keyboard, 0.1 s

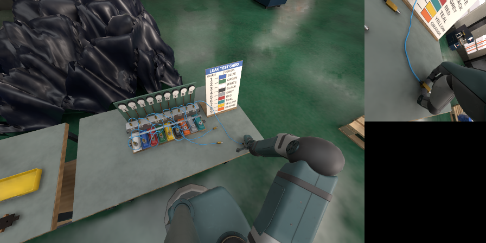R 456 846 295, 23 97 -8, 21 3 98, 2, tips 17 34 106, 18 58 107, 6 45 62. Base. Head 70 60. Camera 1643, 0 87 50, 100 0 0

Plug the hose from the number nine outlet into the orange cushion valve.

> d1 w3 q2 l2 x2
